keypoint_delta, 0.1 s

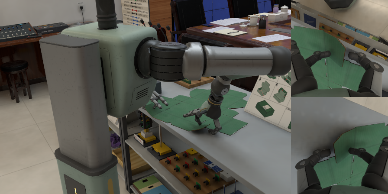R 218 724 1334, -24 94 23, -66 -34 67, 42, tips 0 -31 129, 23 103 129, 0 29 130, -23 103 129. L -21 723 1580, 23 94 -24, -65 33 68, 42, tips 0 30 129, 23 -103 129, 0 -29 130, -23 -103 129. Base. Camera 738, -3 38 92, 100 7 0

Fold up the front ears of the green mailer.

R501502499501500500495495505t500499500i500499500m500499500r500499500 L499502501501500500507495495t500500500i500501500m500500501r500501500 B500500500
